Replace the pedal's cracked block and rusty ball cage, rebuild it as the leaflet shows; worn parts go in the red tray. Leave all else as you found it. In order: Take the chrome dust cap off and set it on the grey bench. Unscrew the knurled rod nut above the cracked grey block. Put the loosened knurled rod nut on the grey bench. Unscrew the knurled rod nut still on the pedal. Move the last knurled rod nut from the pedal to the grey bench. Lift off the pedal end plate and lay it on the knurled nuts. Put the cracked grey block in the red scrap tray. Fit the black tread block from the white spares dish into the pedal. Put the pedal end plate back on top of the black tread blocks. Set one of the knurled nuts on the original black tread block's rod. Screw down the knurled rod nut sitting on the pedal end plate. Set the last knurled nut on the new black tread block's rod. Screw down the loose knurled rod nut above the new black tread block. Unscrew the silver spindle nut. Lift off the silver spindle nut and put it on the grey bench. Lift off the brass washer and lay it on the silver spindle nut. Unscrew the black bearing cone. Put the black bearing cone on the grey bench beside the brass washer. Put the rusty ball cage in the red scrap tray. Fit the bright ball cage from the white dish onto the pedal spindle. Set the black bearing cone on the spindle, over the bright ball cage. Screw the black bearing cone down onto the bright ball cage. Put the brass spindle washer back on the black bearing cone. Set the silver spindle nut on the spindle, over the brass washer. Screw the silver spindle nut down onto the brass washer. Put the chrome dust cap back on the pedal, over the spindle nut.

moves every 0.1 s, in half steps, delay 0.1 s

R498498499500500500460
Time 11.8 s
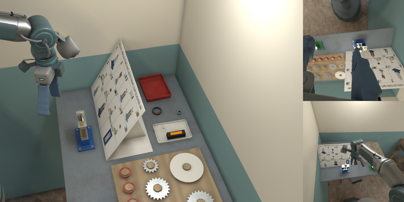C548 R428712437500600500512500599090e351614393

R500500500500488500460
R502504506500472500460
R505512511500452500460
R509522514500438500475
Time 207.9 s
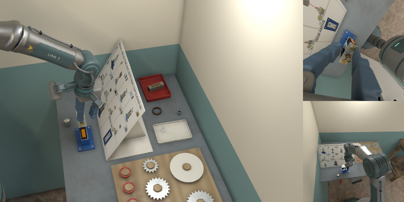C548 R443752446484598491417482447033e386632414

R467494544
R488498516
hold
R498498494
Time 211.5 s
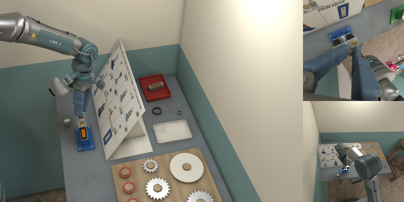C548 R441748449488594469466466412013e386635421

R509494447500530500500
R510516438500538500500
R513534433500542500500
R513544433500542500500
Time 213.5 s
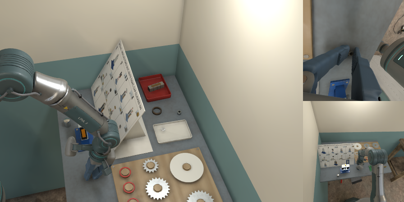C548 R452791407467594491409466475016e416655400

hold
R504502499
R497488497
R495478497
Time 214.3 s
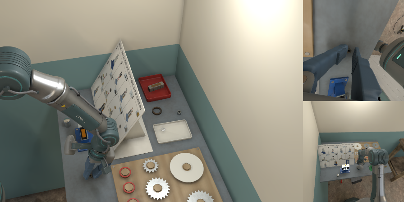C548 R451788407467594491410466475017e414653400

hold
hold
R493470512501500498504
R490442530
R484420551501500496500
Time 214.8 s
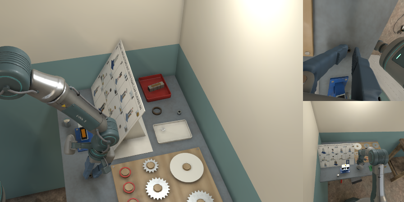C548 R451786408467594491409466475018e413652400

R481416560501500496500
R479414567501500496500
R480414571501500498500
R479418574503500497500
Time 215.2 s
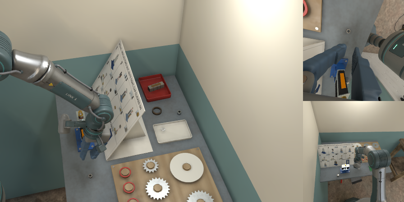C548 R448770420471595491408469474021e403642405

R479420575503500495500
R475424577503500495500
R475428577503500495500
R478442572
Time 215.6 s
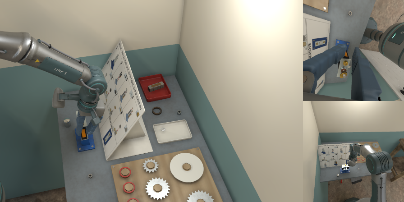C548 R444754435474596492407473474021e392634409

R480458565501500498500
R486488548501500498500
R489510531
R493524512
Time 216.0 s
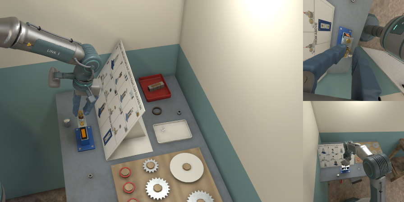C548 R440746449477597493407476474021e386631413

R497524503
R496516499
hold
hold
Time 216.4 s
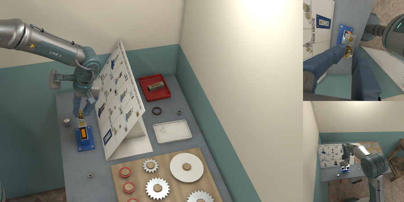C548 R439751451476597493407475474021e388633415

hold
R498500499
R498504499
R498508499
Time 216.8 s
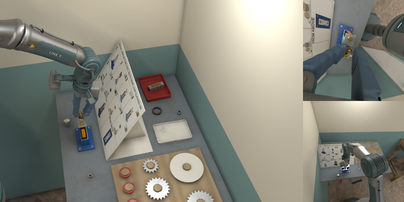C548 R439751451476597493407475474021e388634416

R498506501
R500506500501500498500
R500504500
R499502498
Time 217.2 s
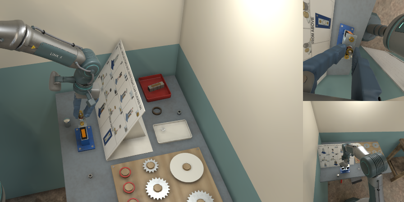C548 R439753451477597494407476474021e388634416

hold
R498498499500500500493
hold
hold
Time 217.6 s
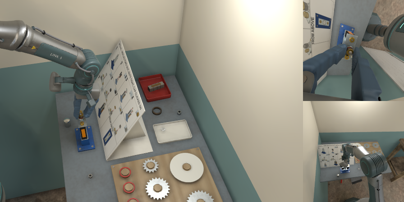C548 R439753451477597494407476474017e389634416

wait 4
R499494498
R499492498
R498490499
R497488497
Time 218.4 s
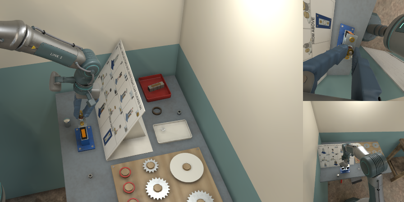C548 R440753451477597494407476474016e389634416

R497484497
R498484499
R498484494
R504484472
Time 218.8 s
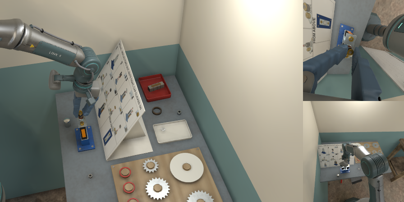C548 R439750451477597494407476474016e388633415

R513484441
R520496414
R524514403
R523534399
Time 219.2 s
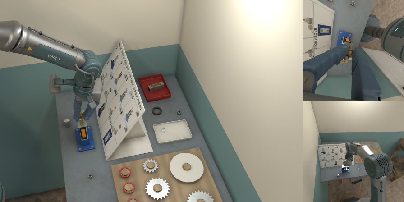C548 R443749439477597494407476474016e388631408

R522548403
R519562413
R518572421
R515582435
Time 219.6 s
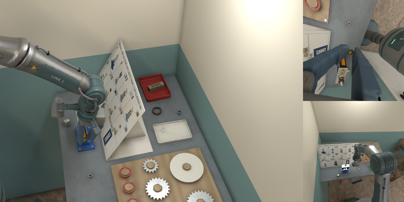C548 R447758422477597494407476474016e394634403

R511588448
R506586465
R502578479
R500562487
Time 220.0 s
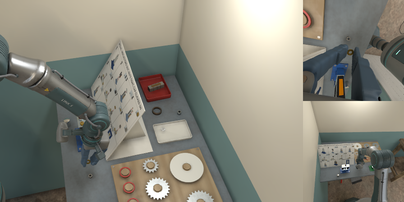C548 R451776411476597494407476474016e405642400

R498546494
R499524498
hold
R498498499
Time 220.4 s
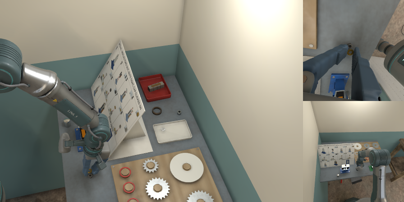C548 R451786410477597494407476474016e410648401

hold
R499498496
R501504489
R501510483
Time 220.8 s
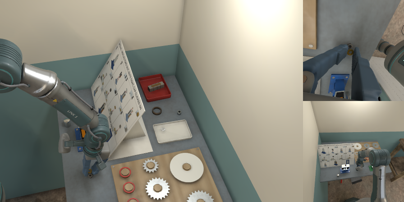C548 R451787410477597494406476474016e410648400

R500514485
R500512492
R499508498
R498506499500500500504
